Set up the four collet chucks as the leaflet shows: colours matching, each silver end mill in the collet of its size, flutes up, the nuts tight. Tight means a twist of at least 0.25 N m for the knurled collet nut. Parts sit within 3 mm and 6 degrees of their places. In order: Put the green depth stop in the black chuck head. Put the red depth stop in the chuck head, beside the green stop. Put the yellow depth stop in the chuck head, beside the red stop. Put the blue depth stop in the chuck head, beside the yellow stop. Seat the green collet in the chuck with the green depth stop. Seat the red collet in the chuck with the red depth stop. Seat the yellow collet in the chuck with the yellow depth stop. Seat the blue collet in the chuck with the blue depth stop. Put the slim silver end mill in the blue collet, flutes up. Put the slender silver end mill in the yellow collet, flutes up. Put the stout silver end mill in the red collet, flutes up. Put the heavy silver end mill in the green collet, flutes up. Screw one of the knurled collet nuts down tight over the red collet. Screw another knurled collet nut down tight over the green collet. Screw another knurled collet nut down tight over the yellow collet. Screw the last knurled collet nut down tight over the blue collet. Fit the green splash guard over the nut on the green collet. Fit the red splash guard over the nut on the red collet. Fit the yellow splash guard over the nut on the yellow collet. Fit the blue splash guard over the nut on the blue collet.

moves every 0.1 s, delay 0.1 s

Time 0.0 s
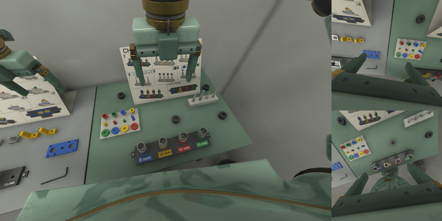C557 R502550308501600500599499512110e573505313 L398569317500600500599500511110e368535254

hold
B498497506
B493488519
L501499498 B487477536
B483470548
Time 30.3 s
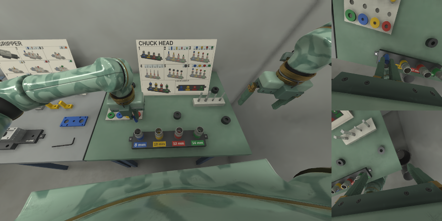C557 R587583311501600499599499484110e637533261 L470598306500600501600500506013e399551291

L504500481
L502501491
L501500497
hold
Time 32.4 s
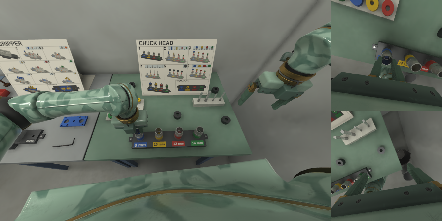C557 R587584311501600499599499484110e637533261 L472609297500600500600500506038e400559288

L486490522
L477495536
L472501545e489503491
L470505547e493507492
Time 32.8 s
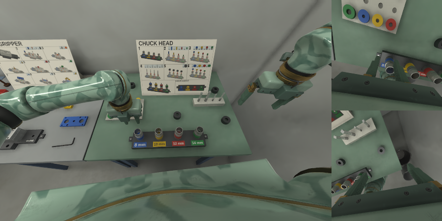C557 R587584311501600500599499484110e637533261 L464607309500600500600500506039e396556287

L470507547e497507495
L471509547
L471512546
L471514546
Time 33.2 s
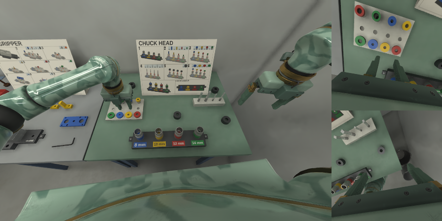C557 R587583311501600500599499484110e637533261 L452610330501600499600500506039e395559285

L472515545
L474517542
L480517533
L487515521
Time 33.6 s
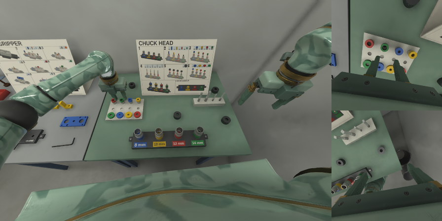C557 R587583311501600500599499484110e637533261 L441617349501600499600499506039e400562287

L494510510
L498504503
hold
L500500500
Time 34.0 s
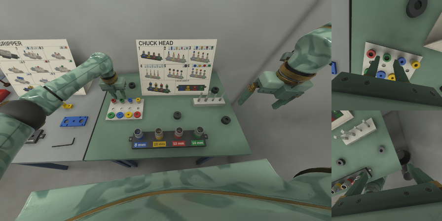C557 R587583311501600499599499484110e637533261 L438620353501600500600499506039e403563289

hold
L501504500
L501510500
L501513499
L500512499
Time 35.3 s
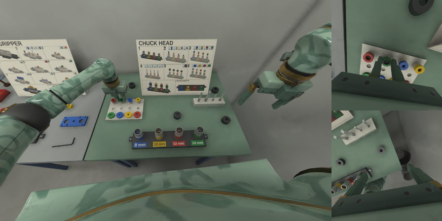C557 R587583311501600499599499484110e637533261 L438626353500600500600500506025e405566288

L500498500
L501489499500500500492
L504479498
L515471492
L527468485
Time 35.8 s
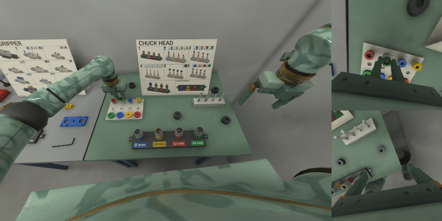C557 R587583311501600499599499484110e637533261 L439622352500600500600500506025e404564288

L537472481
L543478478
L546482476
L547485475e515494510
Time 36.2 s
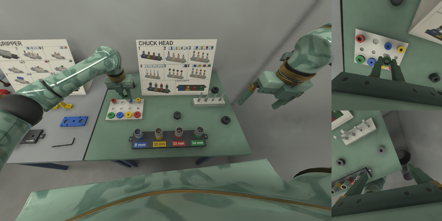C557 R587583311501600499599499484110e637533261 L453610345500600501600500506025e404559291

L548487475e519495511
L548488475e522494512
L549490474
L548492475
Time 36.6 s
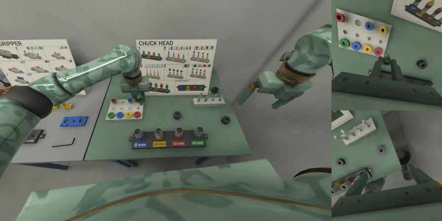C557 R587583311501600499599499484110e637533261 L474605334500600500600500506025e412556296

L547492475
L548492475
L547494475e536495509
L547495475e538497507
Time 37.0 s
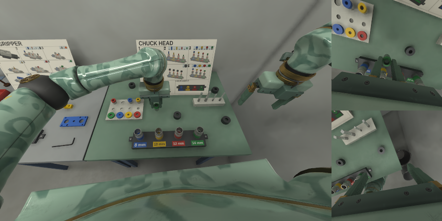C557 R587583311501600499599499484110e637533261 L494601323500600500600500506025e425552301

L548495474e540498504
L548495474
L548497474501500499500
L548498475
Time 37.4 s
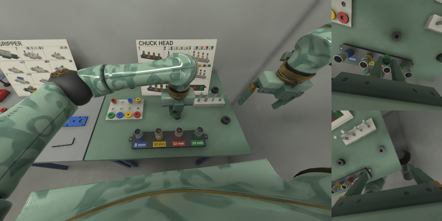C557 R587583311501600499599499484110e637533261 L515600312500600499600500506025e443551303

L545498477
L541499478e540500492
L531500483
L519501490
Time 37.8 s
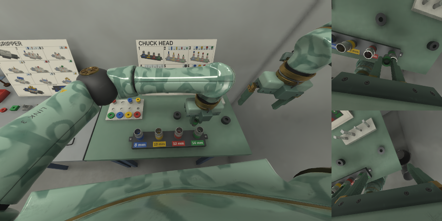C557 R587583311501600499599499484110e637533261 L534599302500600500600500506025e461549301

L508501496
hold
hold
hold
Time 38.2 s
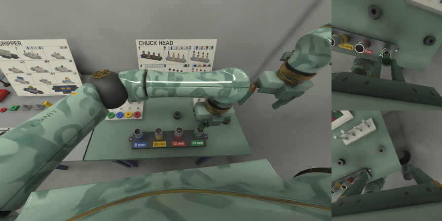C557 R587583311501600499599499484110e637533261 L539599299500600500600500506025e466549299

hold
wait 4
L499507499
L499515499
L499519499
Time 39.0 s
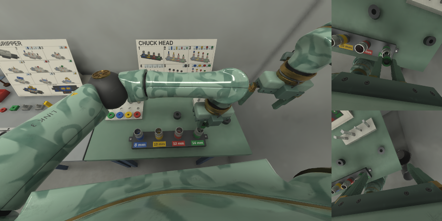C557 R587583311501600499599499484110e637533261 L539601299500600500600500506025e466550299

L500518500
L500514500
L500508499
L500503500
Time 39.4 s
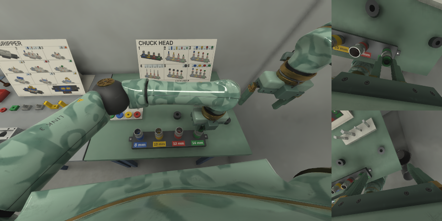C557 R587583311501600499599499484110e637533261 L539608299500600500600500506025e466555298

hold
hold
L500501499500500500512
hold
hold
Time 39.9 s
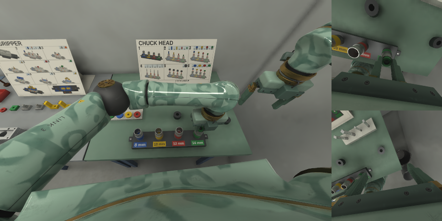C557 R587583311501600499599499484110e637533261 L539609299500600500600500506027e466555298

hold
L498495500
L497487501
L488485506e489493505
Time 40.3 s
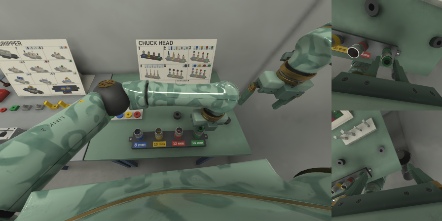C557 R587583311501600499599499484110e637533261 L539609299500600500600500506037e466555298

L472488513500500500503e473496508
L459494518e461498510
L453497521e456500508
L452500522e455502505
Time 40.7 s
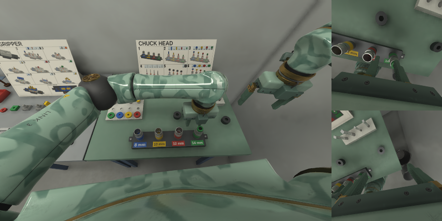C557 R587584311501600499599499484110e637533261 L528604304501600501600499506040e455553301

L452502522500500501500e455503501
L451503522e457504498
L451503522e458504495
L451504521e459505493
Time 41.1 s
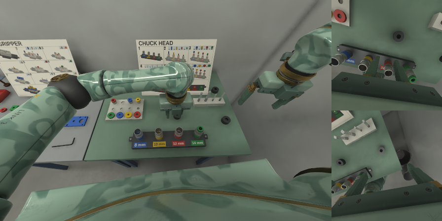C557 R587583311501600500599499484110e637533261 L508605314501600501600499506040e436554302

L452505521e462505491
L451506522e463505489
L452505522500501500500e466505488
L453506521e470505487
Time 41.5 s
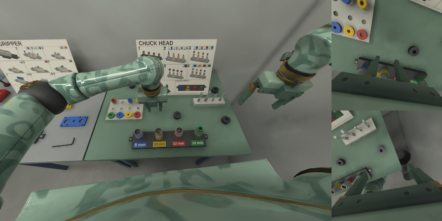C557 R587583311501600499599499484110e637533261 L487607324501600501600499506040e418557298

L453506521e473504486
L452506521500500501500e476504486
L452507521e478505487
L453508521
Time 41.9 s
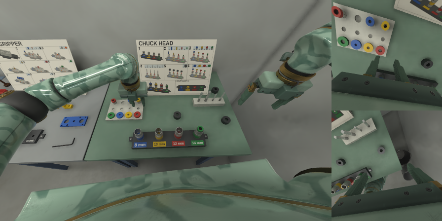C557 R587584311501600500599499484110e637533261 L466609333501600500600499505040e406559292

L453508522
L453508522
L452510521
L455511520
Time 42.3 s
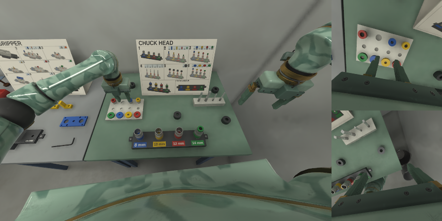C557 R587583311501600500599499484110e637533261 L446613343501600500600499505040e399560287

L458512519
L467512514500501501500
L479511509
L490508505
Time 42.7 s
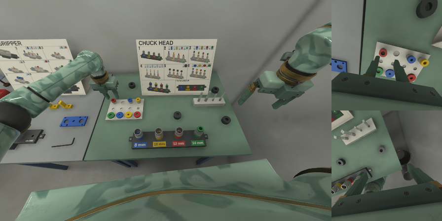C557 R587583311501600499599499484110e637533261 L428618351501600500600499504040e397561285

L497503502501500500500
L500500500
hold
hold
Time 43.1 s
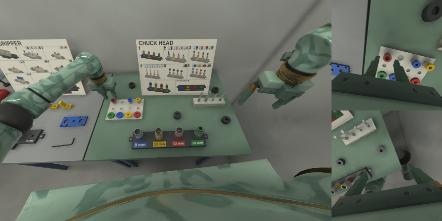C557 R587583311501600499599499484110e637533261 L426620352501600500600499504040e397562285

hold
L501507500
L501513500
L501514499
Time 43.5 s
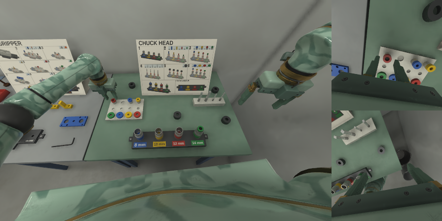C557 R587583311501600499599499484110e637533261 L426622352500600500600500504040e397563285

L500510499
L499505500
L500501500
hold
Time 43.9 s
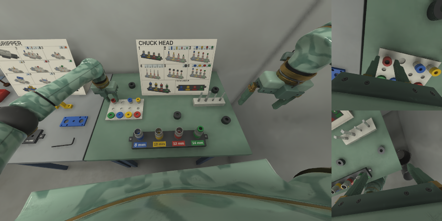C557 R587583311501600499599499484110e637533261 L426626352500600500600500504040e399565285

L500500499500500500480
hold
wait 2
L500498500500500500492
L501490499
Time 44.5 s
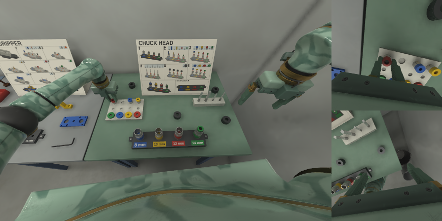C557 R587583311501600499599499484110e637533261 L426626352500600500600500504025e398565285

L505480497
L517473490
L530470483
L539474477
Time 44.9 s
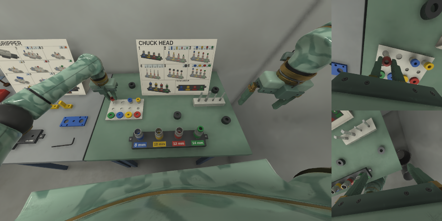C557 R587583311501600499599499484110e637533261 L429619350500600501600500504025e397562285

L543478475
L546483473
L547485473
L547487472
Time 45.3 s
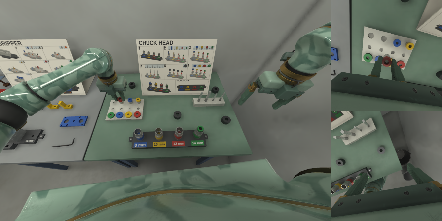C557 R587583311501600499599499484110e637533261 L447609340500600501600500504025e397558287

L547489472e517496512
L548490472
L549490472
L548491472
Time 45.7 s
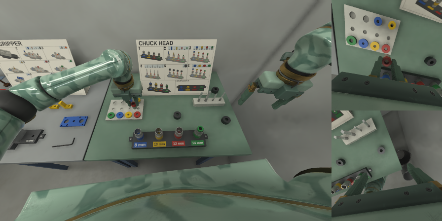C557 R587583311501600499599499484110e637533261 L467605328500600501600500504025e404556292

L547492472
L547492473e534494515
L547493473e537496513
L548494472e539495512
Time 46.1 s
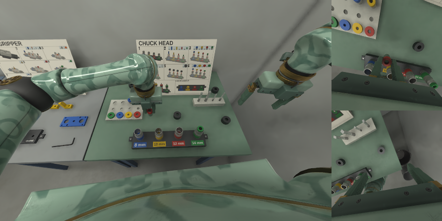C557 R587583311501600499599499484110e637533261 L487601316500600500600500504025e417552299

L548495472e542494510
L545496473e541494507
L541497475e539496504
L530499482
